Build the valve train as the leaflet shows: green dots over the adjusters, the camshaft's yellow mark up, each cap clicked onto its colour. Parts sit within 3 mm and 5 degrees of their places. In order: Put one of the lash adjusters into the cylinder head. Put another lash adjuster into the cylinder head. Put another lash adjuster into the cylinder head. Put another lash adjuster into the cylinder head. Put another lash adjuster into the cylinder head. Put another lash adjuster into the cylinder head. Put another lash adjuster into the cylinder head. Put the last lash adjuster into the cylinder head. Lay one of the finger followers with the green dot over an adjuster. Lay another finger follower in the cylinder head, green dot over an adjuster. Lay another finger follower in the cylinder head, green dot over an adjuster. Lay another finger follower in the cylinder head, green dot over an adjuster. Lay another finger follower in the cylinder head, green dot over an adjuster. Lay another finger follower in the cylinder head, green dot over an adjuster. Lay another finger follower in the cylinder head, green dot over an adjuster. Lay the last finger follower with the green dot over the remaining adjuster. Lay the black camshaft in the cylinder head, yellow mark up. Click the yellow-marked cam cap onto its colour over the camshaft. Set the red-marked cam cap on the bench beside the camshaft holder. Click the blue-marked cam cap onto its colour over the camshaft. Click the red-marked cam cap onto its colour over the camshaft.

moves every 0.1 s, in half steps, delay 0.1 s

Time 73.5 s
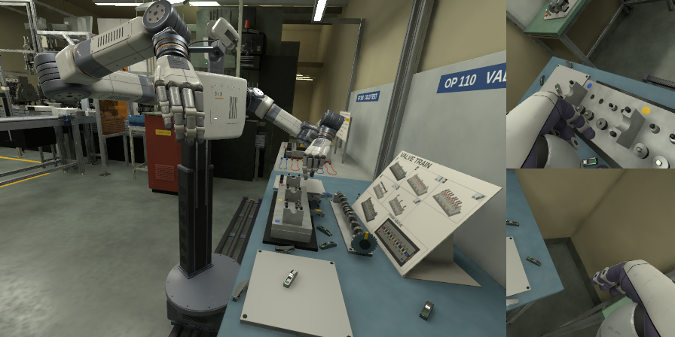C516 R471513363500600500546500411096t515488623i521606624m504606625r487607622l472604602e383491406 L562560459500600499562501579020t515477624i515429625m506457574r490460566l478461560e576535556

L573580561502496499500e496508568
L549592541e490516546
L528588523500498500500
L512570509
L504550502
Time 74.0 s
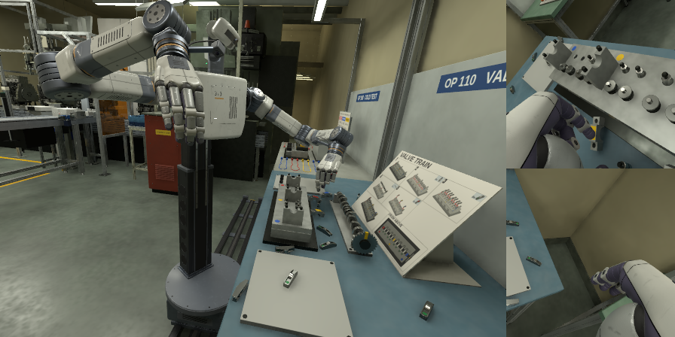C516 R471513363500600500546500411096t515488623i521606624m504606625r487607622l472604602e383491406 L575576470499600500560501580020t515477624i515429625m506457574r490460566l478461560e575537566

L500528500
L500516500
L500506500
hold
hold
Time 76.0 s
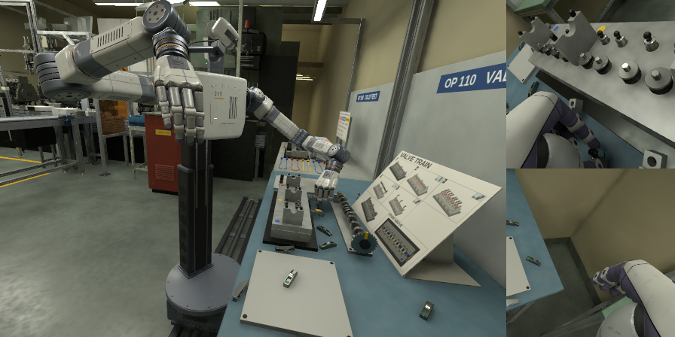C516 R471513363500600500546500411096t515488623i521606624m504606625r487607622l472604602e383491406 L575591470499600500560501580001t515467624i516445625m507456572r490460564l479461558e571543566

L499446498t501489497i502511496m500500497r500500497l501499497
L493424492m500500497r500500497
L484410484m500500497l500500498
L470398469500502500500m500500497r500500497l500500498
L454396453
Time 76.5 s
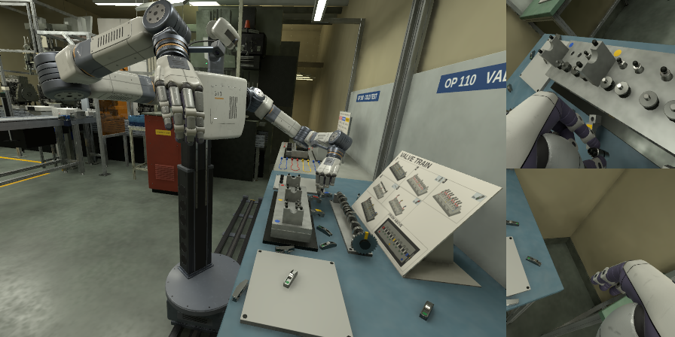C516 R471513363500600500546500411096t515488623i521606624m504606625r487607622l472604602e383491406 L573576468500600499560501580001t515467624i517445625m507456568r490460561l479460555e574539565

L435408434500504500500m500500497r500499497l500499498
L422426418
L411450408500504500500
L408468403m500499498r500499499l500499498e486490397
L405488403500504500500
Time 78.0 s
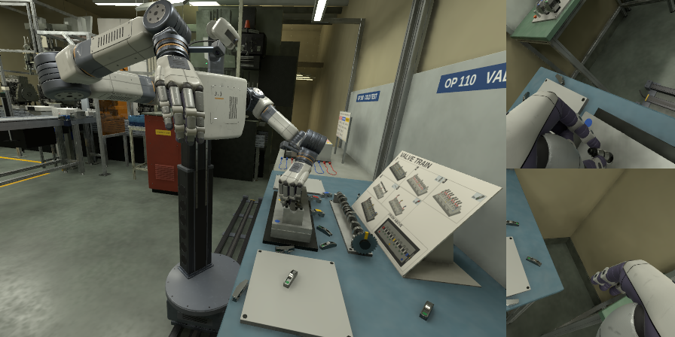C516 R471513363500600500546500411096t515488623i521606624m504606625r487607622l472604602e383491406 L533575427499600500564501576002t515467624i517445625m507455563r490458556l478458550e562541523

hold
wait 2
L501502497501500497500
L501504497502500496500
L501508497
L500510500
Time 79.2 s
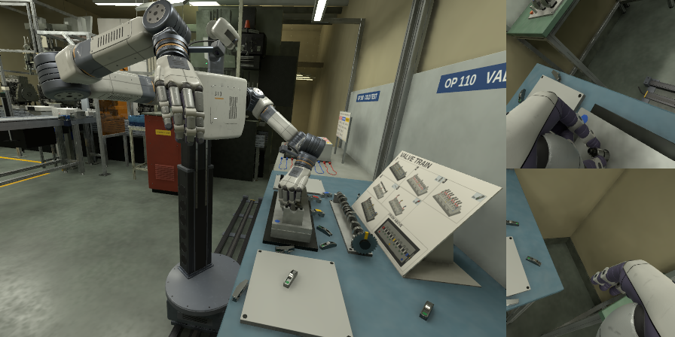C516 R471513363500600500546500411096t515488623i521606624m504606625r487607622l472604602e383491406 L534579427501600501564499576002t515467624i517445625m507455563r490458556l478458550e561542523

L500510500
hold
hold
hold
Lt502492498i501508498
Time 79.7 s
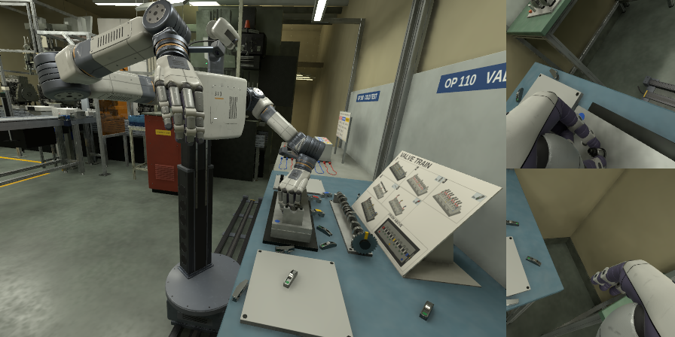C516 R471513363500600500546500411096t515488623i521606624m504606625r487607622l472604602e383491406 L534581427501600501564499576002t515467624i517445625m507455563r490458556l478458550e561543523

L500498500t500497499i500503499
L500496500t500501500i500499500
L500494500t500503500i500497499
L500492500t500505500i500495500
L500486500t500513500i499484499m500500502r500500503l500502504
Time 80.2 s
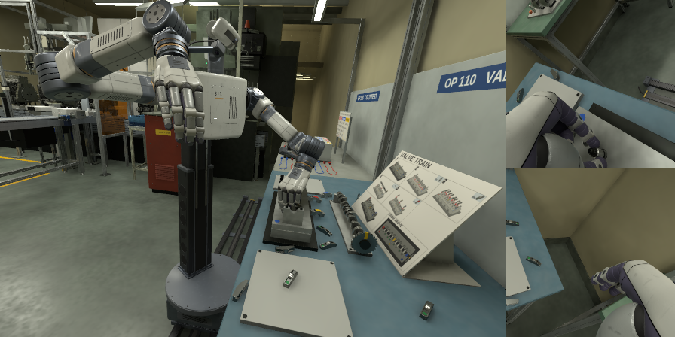C516 R471513363500600500546500411096t515488623i521606624m504606625r487607622l472604602e383491406 L534580427501600501564499576006t515470624i516442625m507455563r490458556l478458550e561542523

L504470502t500509500i499487500m500501507r500501504l500501503
L509454507t500504500i499492500m500501505r500502507l501502505
L533450525499500498500m500500506r500501504
L557458545498500497500m500500505r500500503l500500502
L587474565497500495500r500500502l500500502
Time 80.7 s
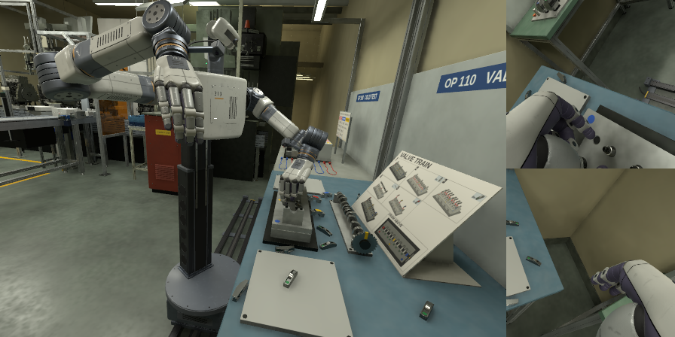C516 R471513363500600500546500411096t515488623i521606624m504606625r487607622l472604602e383491406 L539571431502600500564499577020t515478624i515429625m507456571r490459563l479461556e565539526

L600488578494500494500e545488587
L610498584494500494500m500500501r500500502
L609500587494500494500r500500502l500500502
L609502587494500494500
L608500585493500492500
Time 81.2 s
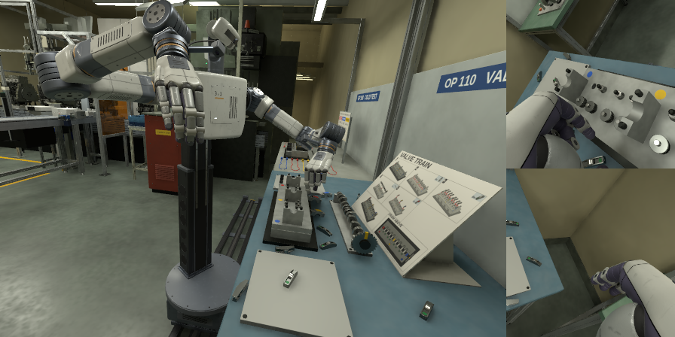C516 R471513363500600500546500411096t515488623i521606624m504606625r487607622l472604602e383491406 L564569450507600495564499577020t515478624i515429625m507456574r490459566l478461559e574537548

L608500585492500491500l501500501
L610500584492500491500
L610502584493500492500
L610502584493500492500
L609502587493500492500
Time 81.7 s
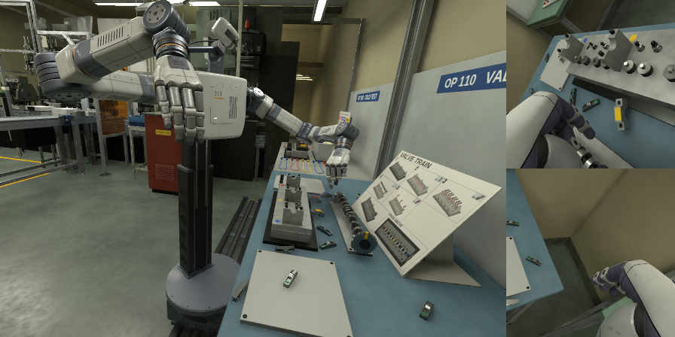C516 R471513363500600500546500411096t515488623i521606624m504606625r487607622l472604602e383491406 L591569470514598488564500577020t515478624i515429625m507456574r490459566l479461560e577533568

L608502585492500491500e504476558
L607506583495500491500e503476549
L610512584495500491500
L606522581493500492500
L599532577494500494500
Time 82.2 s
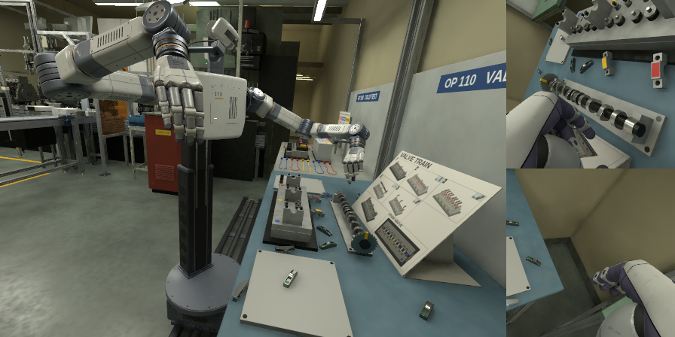C516 R471513363500600500546500411096t515488623i521606624m504606625r487607622l472604602e383491406 L617571489520596482564501576020t515478624i515429625m507456574r490459566l479461560e577529579

L579546563497500495500
L559554544497500495500
L533554525
L516542511
L504526502
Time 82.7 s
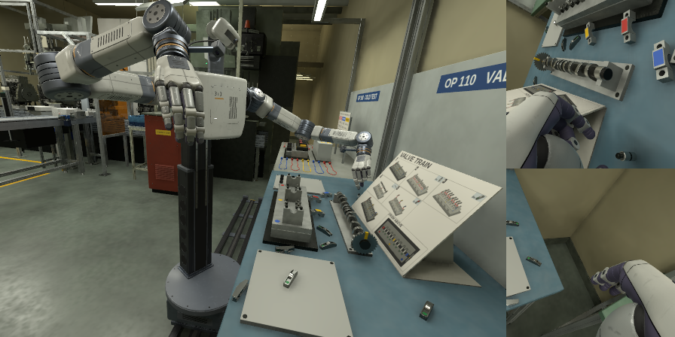C516 R471513363500600500546500411096t515488623i521606624m504606625r487607622l472604602e383491406 L630582499523595480565501576020t515478624i515429625m507456574r490459566l479461560e576531578

L500514500
L500506500
hold
hold
hold
L498516501t500496500i500505500
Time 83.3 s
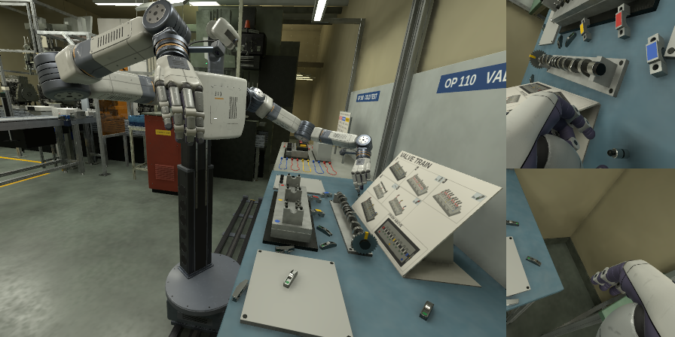C516 R471513363500600500546500411096t515488623i521606624m504606625r487607622l472604602e383491406 L630584499523595480564501576020t515478624i515429625m507456574r490459566l479461560e576532577

L498532501
L498542501t500496500i500505500
L500536500t500496500i500505500
L500526500i500505500
L500516500t499497500i500506500
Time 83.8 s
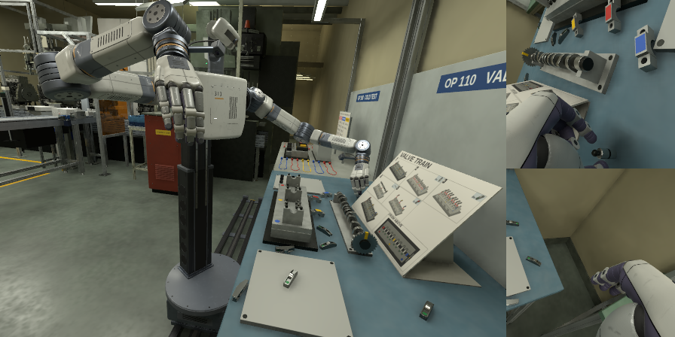C516 R471513363500600500546500411096t515488623i521606624m504606625r487607622l472604602e383491406 L629591499523595480564501576011t515472624i515436626m507456574r490459566l479461560e575534576

Lt500496500i501506500
Li501506500
Lt500496500i501506500
Lt500496500i501506500
Lt500499500i500503499
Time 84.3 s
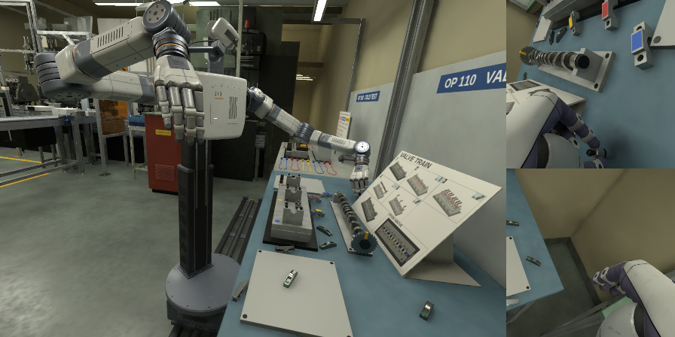C516 R471513363500600500546500411096t515488623i521606624m504606625r487607622l472604602e383491406 L629592499523595480564501576003t515468625i516444627m507456574r490459566l479461560e575535576

Lt501494498i501507497m500500499r500500499l500500499
L500494500t501490496i501510495m500500497r500500497l500500497
L500482500500502500500t501488496i502511496
L498462497499504498500m500500497r500500497l501500497
L491444493499508498500i502511496m500500497r500500497e511476510
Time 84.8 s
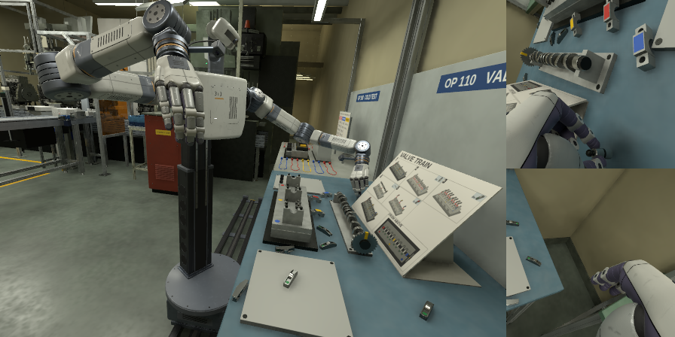C516 R471513363500600500546500411096t515488623i521606624m504606625r487607622l472604602e383491406 L629589499523595479565500576001t515467624i516445626m507456571r490459563l479461557e575534576

L476430479500514500500m500500497l501500498
L455424464500522500500m500500497r500500497l500500498
L429430442500528500500
L410438426500534500500m500500497r499500497l500500498
L396454415501538502500
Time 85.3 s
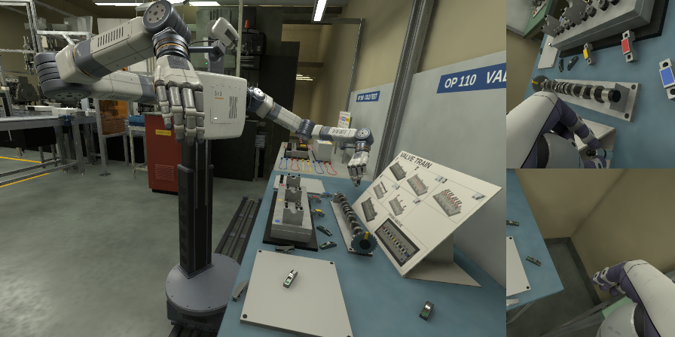C516 R471513363500600500546500411096t515488623i521606624m504606625r487607622l472604602e383491406 L617573489520595475578500562001t515467624i516445625m507456566r490460559l479461554e577530575

L393466410501542502500m500500497r500499498l500499498
L391480409501544502500e503506431
L389486405498546501500e503506422
L391492409498546501500t502489497m500499499r499499499l500499499
L388496408498548501500
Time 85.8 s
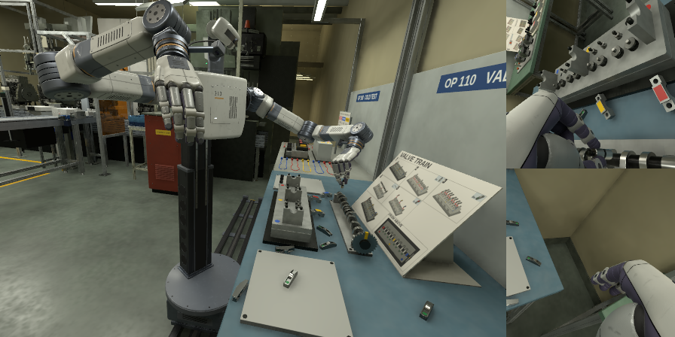C516 R471513363500600500546500411096t515488623i521606624m504606625r487607622l472604602e383491406 L590568467510595470595500531001t515467624i516445625m507456563r490459557l479459552e578532558

L390498407500548500500
L389500405500546500500r500499499
L391500406500546500500
L390500407500544500500
L390498407500542500500
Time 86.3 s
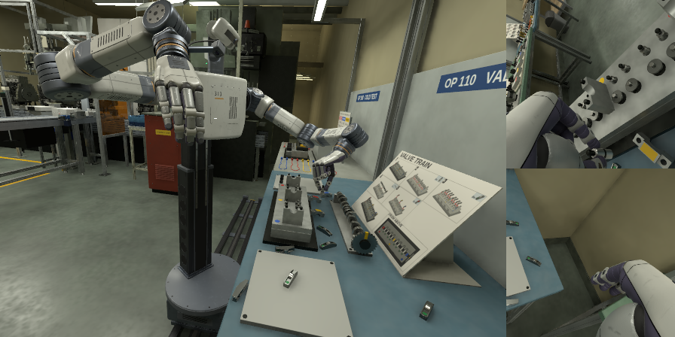C516 R471513363500600500546500411096t515488623i521606624m504606625r487607622l472604602e383491406 L566568448499595469600500496002t515467624i516445625m507455563r490457556l478459551e574533538

L390498407500540500500e449476382
L392502411500538500500
L395506413500534500500
L410518426500528500500
L428528440500520500500e439476424
